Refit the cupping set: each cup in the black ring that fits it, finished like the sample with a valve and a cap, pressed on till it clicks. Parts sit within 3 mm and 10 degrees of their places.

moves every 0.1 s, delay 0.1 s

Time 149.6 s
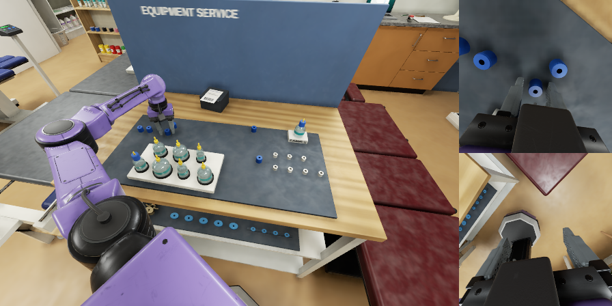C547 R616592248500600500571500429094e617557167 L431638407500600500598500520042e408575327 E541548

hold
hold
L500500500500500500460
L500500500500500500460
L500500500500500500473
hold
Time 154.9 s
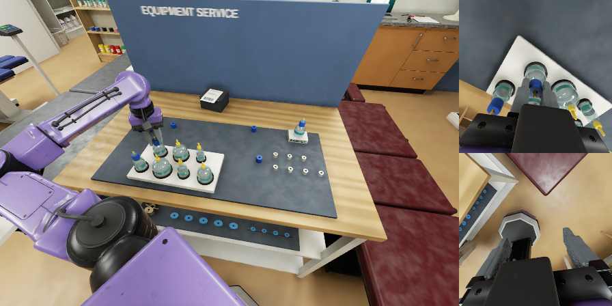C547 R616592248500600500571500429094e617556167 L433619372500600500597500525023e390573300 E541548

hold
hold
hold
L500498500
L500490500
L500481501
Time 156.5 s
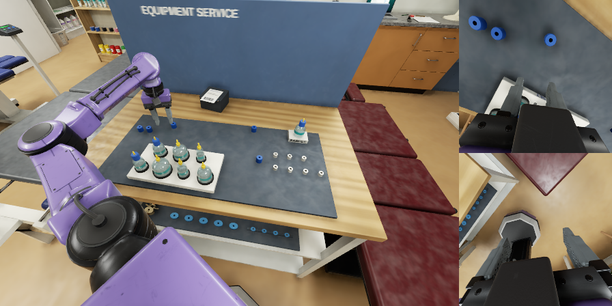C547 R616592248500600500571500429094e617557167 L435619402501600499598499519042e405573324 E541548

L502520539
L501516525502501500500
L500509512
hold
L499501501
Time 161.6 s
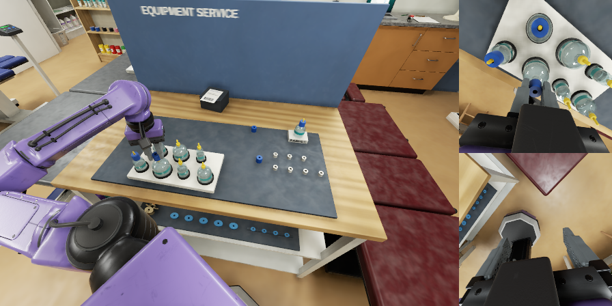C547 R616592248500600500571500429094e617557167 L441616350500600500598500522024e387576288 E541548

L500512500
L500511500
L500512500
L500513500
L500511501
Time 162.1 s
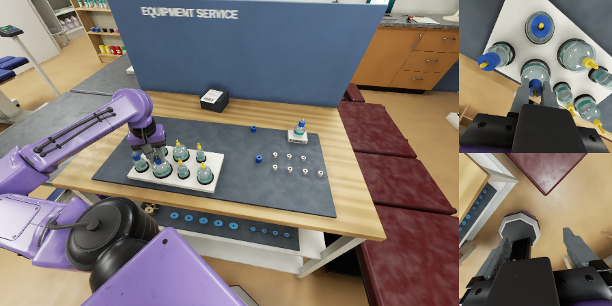C547 R615592249500600500571500429094e616557168 L440620351500600502598500522024e386578288 E541548

L500504501
L500498500
L500494500
L500492500
Le501502503
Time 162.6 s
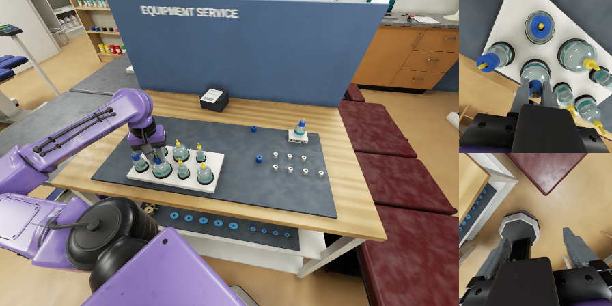C547 R616592248500600500571500429094e617557167 L441619350500600501598500522024e386577287 E541548

hold
hold
L500499501
hold
hold
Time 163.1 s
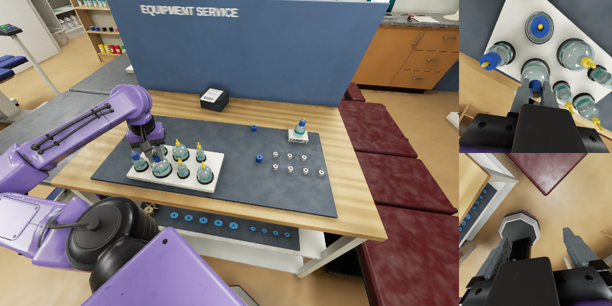C547 R616591248500600500571500429094e617556167 L441617350500600500598500522024e386577287 E541548

hold
L500503500
L500506500
hold
hold
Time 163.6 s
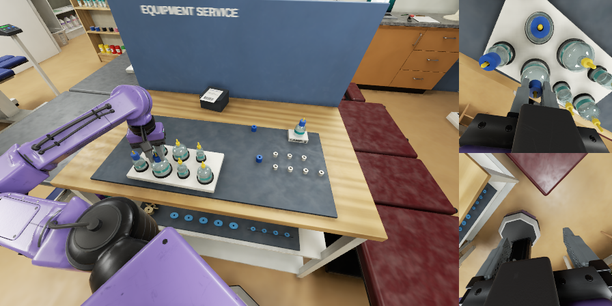C547 R616591248500600500571500429094e616556167 L441618350500600501598500522024e386577288 E541548

hold
L500500500500500500519
hold
hold
hold
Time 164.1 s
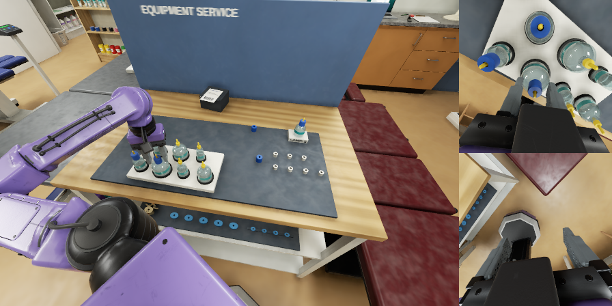C547 R616591248500600500571500429094e616556167 L441619350500600500598500522043e386577287 E541548

L500498500
L500490499
L501482500
L504477500
L511477502500501500500
L524482504500503500500
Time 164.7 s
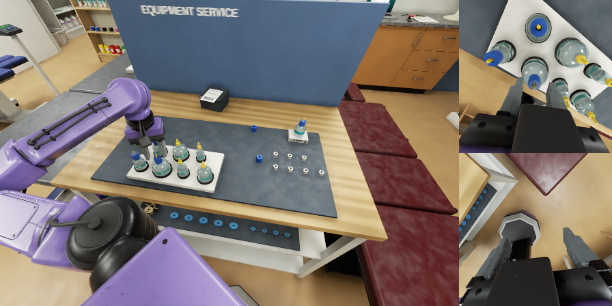C547 R616591248500600500571500429094e617556167 L441612350500600501598500522043e387575289 E541548

L539487507500505500500
L551492510499507500500
L558494511500508500500
L561497511500509500500
L562498511500510500500
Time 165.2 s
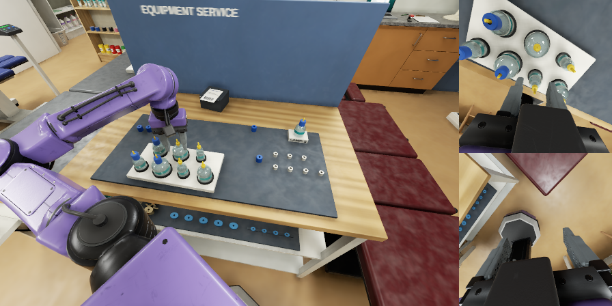C547 R616591248500600500571500429094e616556167 L461607354499600500599500513043e392571306 E541548

L562499511500510500500
L562499511500511499500
L562499511501511499500
L562499511501511499500
L562499511501511499500
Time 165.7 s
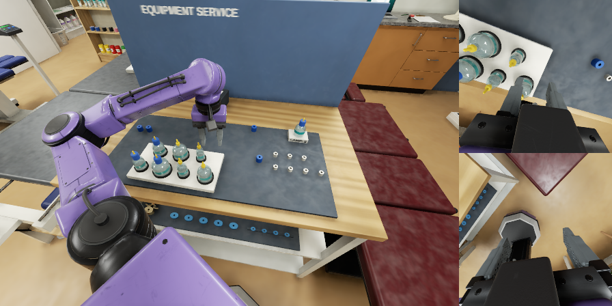C547 R616591248500600500571500429094e616556167 L489607359499600500600501496043e411573330 E541548

L561499512501511499500
L561503512501510499500
L560509511501510500500
L555520510501510500500
L548530509501509499500
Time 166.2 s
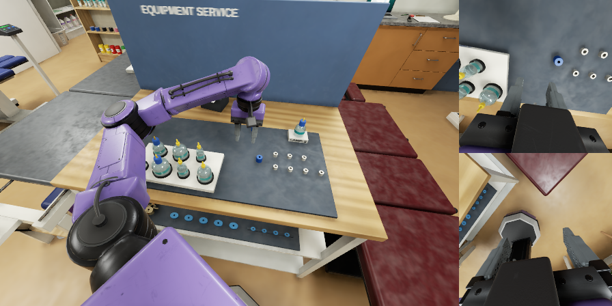C547 R616591248500600500571500429094e616556167 L517608364499600500598501480043e436573344 E541548

L535539508501507499500e531520505
L523541505501506499500e517523501
L511535503501505499500e507521499
L504526502
L500514501
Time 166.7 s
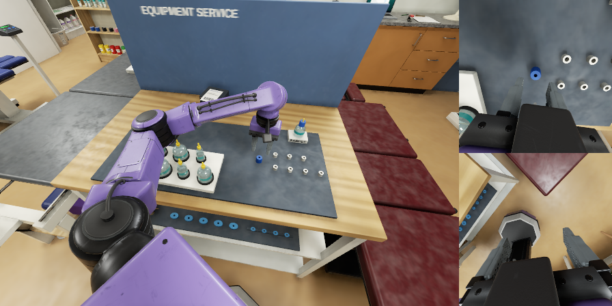C547 R616592248500600500571500429094e616557167 L530625366500600500595500470043e450582346 E541548

L499506501
hold
hold
hold
L500507500
L500514500
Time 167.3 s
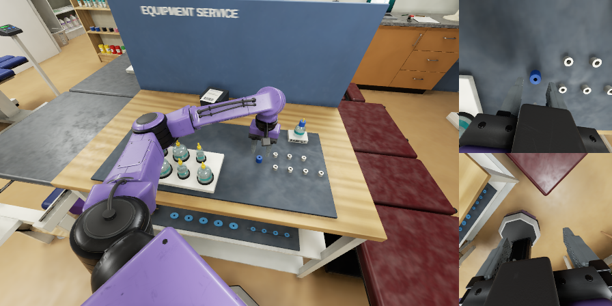C547 R616592248500600500571500429094e616557167 L530628367500600500595500469043e449584346 E541548

L499521500
L500522500
L499519500
L500514500
L500508500
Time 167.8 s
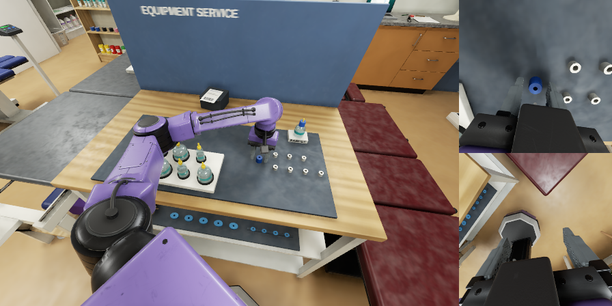C547 R616592248500600500571500429094e616557167 L530636367500600500595500470043e449586345 E541548

L500503500
hold
hold
hold
L500500500500500500460
L500500500500500500460
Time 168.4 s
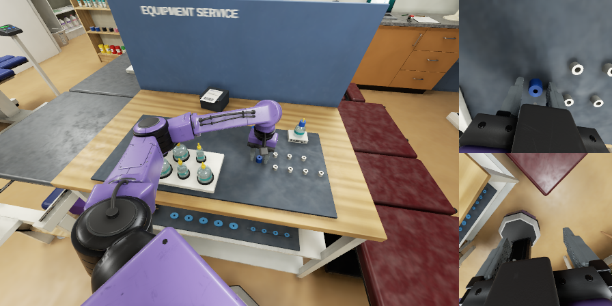C547 R616592248500600500571500429094e616557167 L530638367500600500595500469043e449587345 E541548

L500500500500500500463
hold
L500496500
L500489500e501500500
L498478500
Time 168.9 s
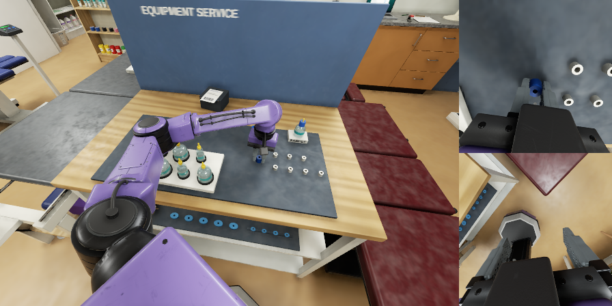C547 R616592248500600500571500429094e616557167 L530637367500600500595500469023e449587345 E541548

L494467500
L484460500
L469459500
L456464501e462485493
L446470501
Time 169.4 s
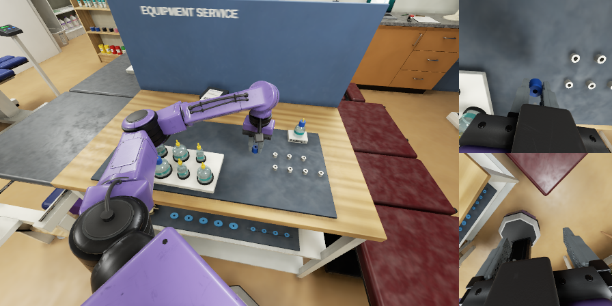C547 R615592248500600500571500429094e616557167 L522622367501600501595500469023e444581345 E541548

L442476501
L440480501499500501500
L440482501
L439483501
L439483501
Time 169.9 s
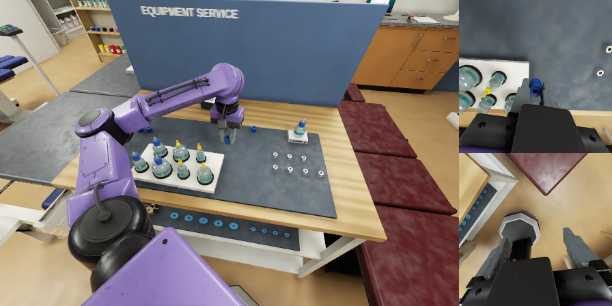C547 R616592248500600500571500429094e616557167 L497611367501600501595500469023e422575338 E541548

L438483501
L438484501
L438486501
L441491501
L446497501
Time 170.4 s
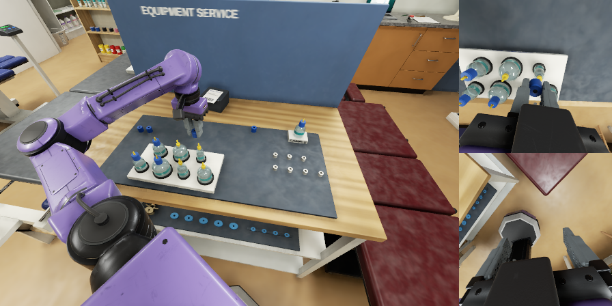C547 R616592248500600500571500429094e617557167 L469604368501600501595500469023e404572323 E541548

L457504501
L472510501
L487511501
hold
L499503500
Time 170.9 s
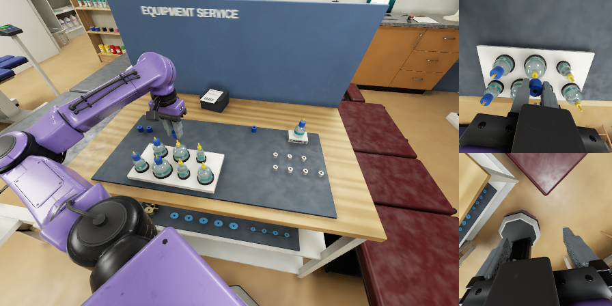C547 R616592248500600500571500429094e617557167 L454607368500600500595500469023e396572312 E541548

hold
hold
hold
L500507500
L500515500
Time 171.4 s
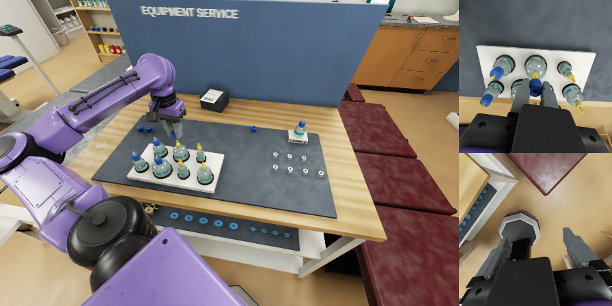C547 R616592248500600500571500429094e617557167 L454607368500600500595500469023e395572311 E541548

L500523500
L500525500e498499496
L500523500
L499519499
L500515499
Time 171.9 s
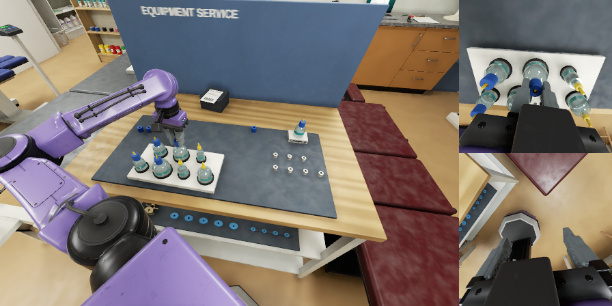C547 R616592248500600500571500429094e617557167 L454617368500600500595500469023e395572310 E541548

L500512500
L500510500
L500513500
L500514500
L500512500
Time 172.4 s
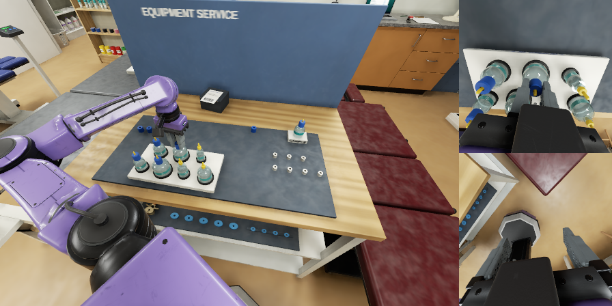C547 R615593249500600500571500429094e616557168 L454620369500600502595500470023e394572310 E541548

L500506500
L500499500
L500496500
L500493500
hold
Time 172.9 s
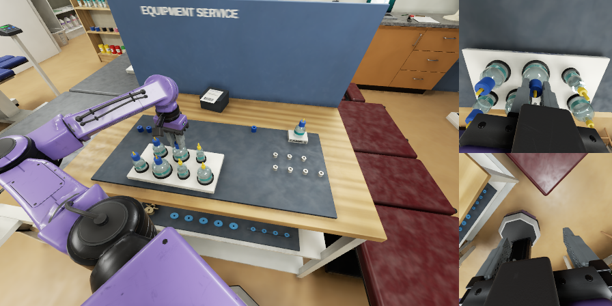C547 R616592248500600500571500429094e617557166 L454619368500600500595500469023e394572309 E541548

hold
hold
hold
L500503500
L500505500
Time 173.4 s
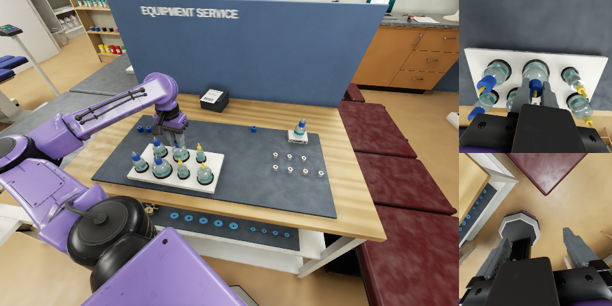C547 R616592248500600500571500429094e617557167 L454618368500600500595500469023e394572309 E541548

hold
L500502500
hold
hold
hold
L500500500500500500519
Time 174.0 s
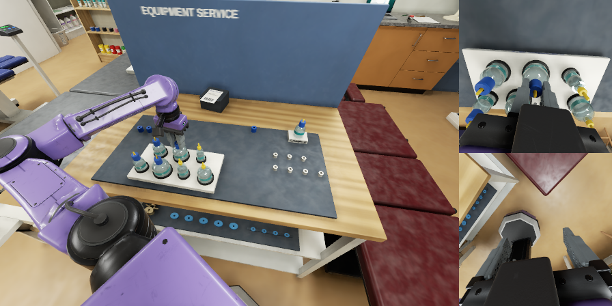C547 R616592248500600500571500429094e617557167 L454620368500600500595500469023e394572309 E541548

hold
hold
hold
L500495499
L500485499
L503475501
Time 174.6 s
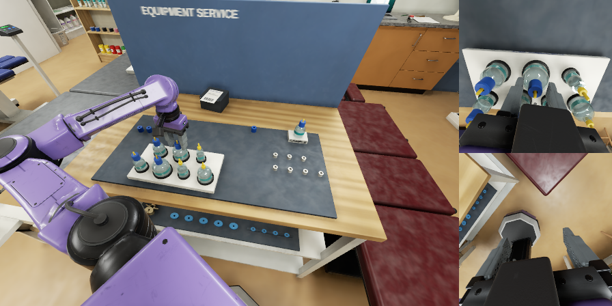C547 R616592248500600500571500429094e617557167 L454620368500600500595500469042e394572309 E541548

L508469504
L519473511
L534483521501500500500
L547495528
L555505533502500499500
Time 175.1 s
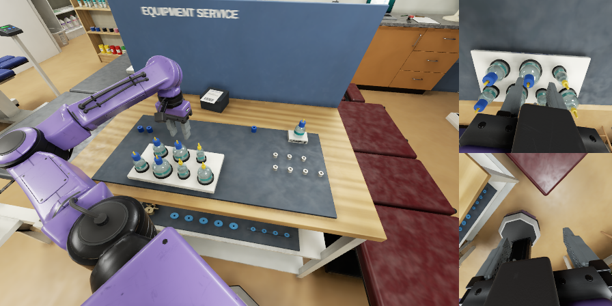C547 R616592248500600500571500429094e617557167 L460608372500600501595500469042e399572317 E541548

L558511534503500499500
L558514534e545508538
L558515533504499499500e548509535
L558516533e552510530
L558516534504499499500e554510526
